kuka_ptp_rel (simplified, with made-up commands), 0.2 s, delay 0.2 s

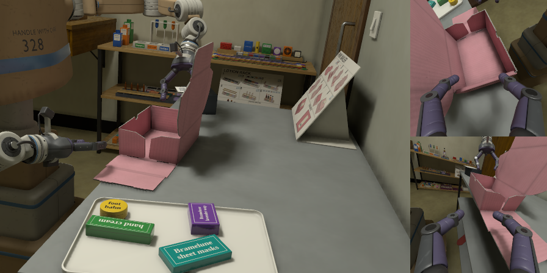R joints -15 53 -4 119 -39 23 111, 315 -184 833, 37 91 -19, 92 -33 21, 54, tips 0 -36 146, 0 35 146. L joints 99 37 -96 88 -55 30 128, 451 121 899, -3 -64 -77, -93 30 -22, 76, tips 0 47 146, 0 -46 147. Torso joints 407. Base. Camera 708 -1078 1212, -12 93 -33, 98 17 10

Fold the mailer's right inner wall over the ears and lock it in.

R: PTP_REL {A1 0.73, A2 -4.13, A3 -3.14, A4 -5.42, A5 2.26, A6 1.13, A7 -6.79}
R: GRIP(54.7)
L: PTP_REL {A1 -4.45, A2 -3.31, A3 1.50, A4 -0.90, A5 2.60, A6 -3.45, A7 4.01}
L: GRIP(76.1)
